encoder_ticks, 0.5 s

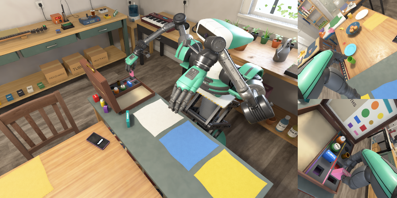R joints 68 135 -76 125 98 -30 -11, 315 -556 910, 1 -21 -98, 100 1 1, 12, tips 15 32 124, 24 58 126, 6 58 126, -10 42 56, -22 42 51. L joints 115 33 -48 86 67 -115 40, 533 174 1245, 0 -1 -100, -100 0 0, 96, tips 15 12 123, 21 -106 124, 4 -106 125, -13 -107 122, -28 -104 102. Torso joints 193. Base. Camera 930 495 1717, -43 -59 -68, -78 62 -4
2823,3587,1182,3465,3168,1702,1920,12,15,32,124,24,58,126,6,58,126,-10,42,56,-22,42,51,3353,2427,1499,3025,2807,741,2505,96,15,12,123,21,-106,124,4,-106,125,-13,-107,122,-28,-104,102,193,0,0,2048

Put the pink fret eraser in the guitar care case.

2825,3550,1106,3413,3162,1756,1874,0,16,43,121,23,52,124,6,53,123,-11,42,57,-21,42,51,3353,2428,1499,3025,2807,741,2505,96,15,12,123,21,-106,124,4,-106,125,-13,-107,122,-28,-104,102,193,0,0,2048
